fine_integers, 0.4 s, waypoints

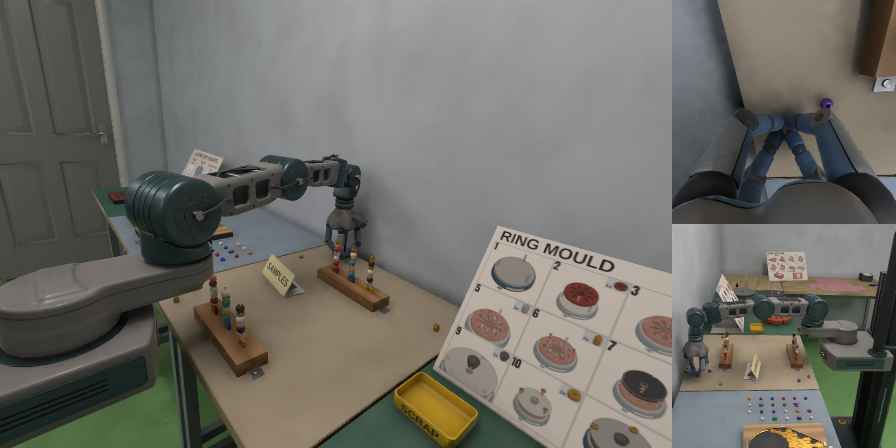R 765 161 18, 4 1 -100, -64 77 -2, 8, tips 0 -14 157, 15 0 158, 0 14 158, -12 0 158. Base. Camera 80 -560 442, 64 71 -31, 76 -65 7
76529,16087,1849,-10623,29160,-87,843,0,-1390,15713,1487,0,15753,0,1353,15766,-1245,0,15760,0,0,0

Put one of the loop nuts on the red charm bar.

75779,15940,4282,-10754,29124,-84,0,0,-930,15527,640,0,15359,0,518,15381,-412,0,15318,1,7,-1
